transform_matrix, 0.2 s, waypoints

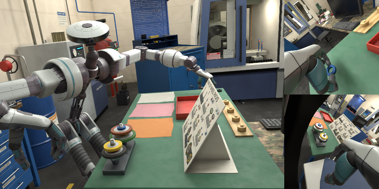R 583 -656 226, 0 -1 -100, 32 95 -1, 58, tips 21 18 154, 30 97 155, 6 97 155. L 566 734 31, 3 1 -100, -98 -21 -4, 19, tips 25 -30 133, 25 -85 135, 9 -56 78. Base. Camera 1184 -946 546, -57 77 -28, 82 57 -11
right matrix: -0.949 0.315 -0.001 0.583 0.315 0.949 -0.007 -0.656 -0.002 -0.007 -1.000 0.226; gripper: 0.058; thumb: 0.021 0.018 0.154; index: 0.030 0.097 0.155; middle: 0.006 0.097 0.155
left matrix: 0.207 -0.978 0.033 0.566 -0.978 -0.206 0.013 0.734 -0.006 -0.035 -0.999 0.031; gripper: 0.019; thumb: 0.025 -0.030 0.133; index: 0.025 -0.085 0.135; middle: 0.009 -0.056 0.078
base: 0.000 0.000 0.000

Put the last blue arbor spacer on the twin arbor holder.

right gripper: 0.059; thumb: 0.022 0.018 0.154
left matrix: 0.207 -0.978 0.033 0.566 -0.978 -0.206 0.012 0.734 -0.005 -0.035 -0.999 0.038; gripper: 0.004; thumb: 0.025 -0.032 0.132; index: 0.026 -0.081 0.133
